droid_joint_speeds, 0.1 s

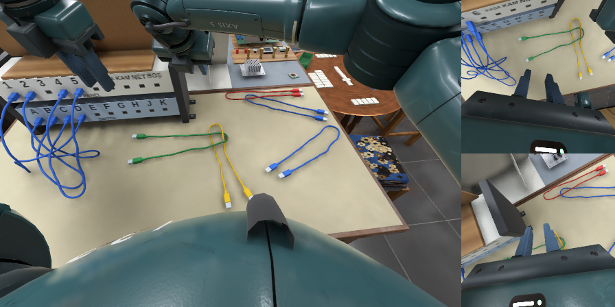R joints 103 -16 -97 61 -110 80 -99, 554 157 206, 60 -2 -80, -2 -100 1, 23. L joints 132 69 -108 119 -73 94 -142, 388 291 263, 17 -3 -98, -19 -98 0, 30. Torso joints 343. Base. Head 8 52. Camera 104 11 463, 61 9 -79, 14 -99 0

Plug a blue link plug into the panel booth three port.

[0.01, 0.00, 0.00, 0.01, 0.00, 0.01, 0.01, 0.79, 0.01, 0.01, 0.00, 0.01, 0.00, 0.00, 0.00, 0.73, 0.000, 0.022, -0.129, -0.22, 0.00, 0.00]
